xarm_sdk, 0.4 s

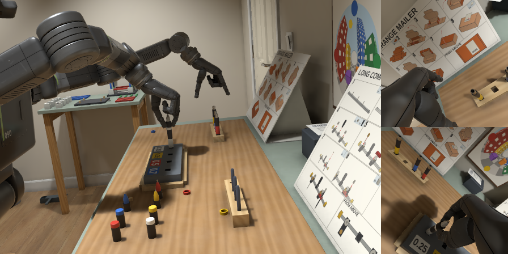R 495 98 118, -1 0 -100, 99 14 -1, 3, tips 15 34 124, 16 59 125, 7 44 63, -9 41 57, -21 41 52. L 644 417 139, 0 0 -100, -100 0 0, 71, tips 16 12 123, 16 -104 124, 6 -44 74, -10 -40 66, -22 -39 60. Base. Camera 581 -996 371, -2 97 -24, 100 0 -10
right.set_servo_cartesian([495.5, 98.1, 117.8, -179.7, 0.0, 97.8])
right.set_gripper_position(26)
right.move_thumb(14.9, 34.0, 124.1)
right.move_index(15.7, 59.5, 125.1)
right.move_middle(6.9, 44.4, 63.5)
right.move_ring(-9.4, 40.8, 57.4)
right.move_little(-21.2, 41.0, 51.5)
left.set_servo_cartesian([644.5, 417.2, 138.6, 179.8, 0.2, -90.2])
left.set_gripper_position(628)
left.move_thumb(15.6, 12.1, 122.8)
left.move_index(15.5, -104.1, 124.3)
left.move_middle(6.4, -43.6, 74.2)
left.move_ring(-10.1, -40.1, 65.7)
left.move_little(-21.5, -39.1, 59.6)
base.move(0.0, 0.0, 0.0)

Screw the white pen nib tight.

right.set_servo_cartesian([495.3, 98.7, 118.0, -179.8, 0.1, 45.2])
right.set_gripper_position(0)
right.move_thumb(17.0, 43.5, 121.5)
right.move_index(16.7, 51.2, 122.5)
right.move_middle(6.9, 44.8, 63.3)
right.move_ring(-10.4, 41.7, 56.6)
right.move_little(-21.0, 41.5, 51.2)
left.set_servo_cartesian([644.5, 417.8, 139.1, 179.8, 0.1, -90.2])
left.set_gripper_position(632)
left.move_thumb(15.5, 12.2, 122.8)
left.move_index(14.7, -105.0, 123.7)
left.move_middle(6.4, -43.6, 74.3)
left.move_ring(-10.2, -40.1, 65.6)
left.move_little(-21.1, -39.3, 59.0)
base.move(0.0, 0.1, 0.0)
